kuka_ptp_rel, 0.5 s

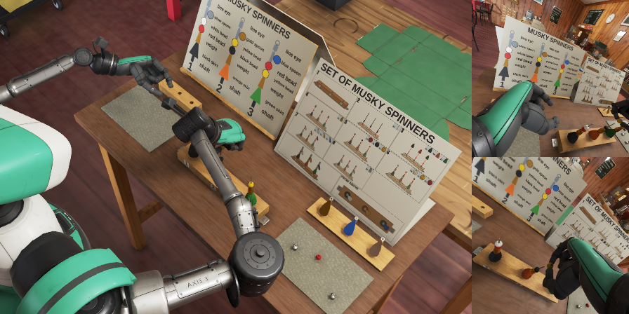R joints 82 26 -80 101 -135 85 -107, 523 -1 160, 0 1 -100, 100 0 0, 3, tips 18 34 106, 18 58 108, 6 45 65, -10 42 57, -22 41 52. L joints 17 60 -12 99 101 -41 27, 542 257 178, 12 -86 -50, -99 -13 0, 14, tips 15 -27 124, 15 -68 126, 6 -43 74, -10 -40 66, -21 -39 60. Torso joints 311. Base. Camera -10 -590 1181, 42 43 -80, 72 -69 1

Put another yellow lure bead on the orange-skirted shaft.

R: PTP_REL {A1 -0.67, A2 -0.57, A3 -0.80, A4 -0.38, A5 -0.94, A6 -0.61, A7 0.73}
R: GRIP(0.6)
L: GRIP(14.0)
